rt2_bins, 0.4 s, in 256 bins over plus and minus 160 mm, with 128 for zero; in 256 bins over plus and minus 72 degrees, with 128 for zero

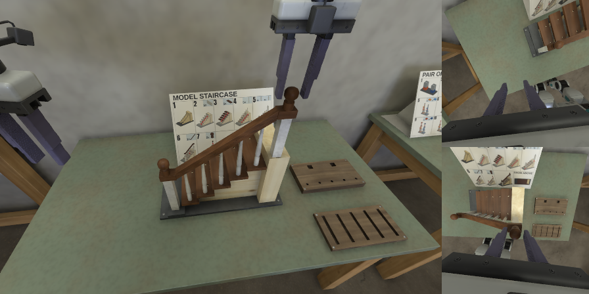R 563 -104 1153, 0 0 -100, 13 -99 0, 45. L 389 379 1077, 0 0 -100, 1 -100 0, 45. Base. Head 6 43. Camera 153 9 1359, 73 8 -68, 11 -99 0

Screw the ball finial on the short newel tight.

0 94 109 151 128 128 128 164 128 128 128 128 128 128 165 128 128 128 128 128
